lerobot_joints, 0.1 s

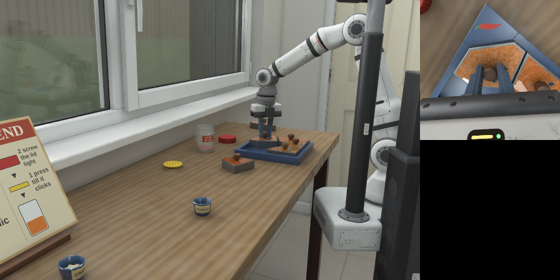R joints -53 14 109 0 57 37, 336 374 54, 0 0 -100, 29 -96 0, 23. Torso joints 358. Base. Camera -1159 552 415, 97 2 -25, 3 -100 1
{"j1.pos": -53.5, "j2.pos": 14.1, "j3.pos": 108.9, "j4.pos": 0.0, "j5.pos": 57.0, "j6.pos": 36.6, "grip.pos": 21, "t1.pos": 358.2, "forward.pos": 0.0, "left.pos": 0.0, "turn_left.pos": 0.0}

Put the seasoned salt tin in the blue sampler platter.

{"j1.pos": -53.4, "j2.pos": 14.3, "j3.pos": 108.8, "j4.pos": 0.0, "j5.pos": 57.1, "j6.pos": 37.1, "grip.pos": 38, "t1.pos": 358.2, "forward.pos": -0.2, "left.pos": 0.0, "turn_left.pos": 0.0}
